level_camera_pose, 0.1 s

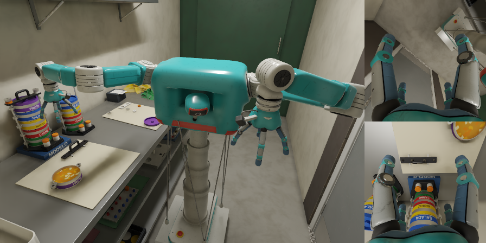R -593 451 909, -2 100 0, -90 -1 -43, 126, tips 0 -73 123, 73 0 123, 0 72 123, -73 0 123. L 224 356 506, 0 100 0, -95 0 32, 126, tips 0 73 123, 73 0 123, 0 -73 123, -73 0 123. Base. Camera 696, 0 47 88, 100 0 0
R352613477498600500410499457126t500500500i500500500m500500500r500500500 L556589377500600500405500532126t500500500i500500500m500500500r500500500 B500500500

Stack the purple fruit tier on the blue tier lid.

R356620467499600500410499457126
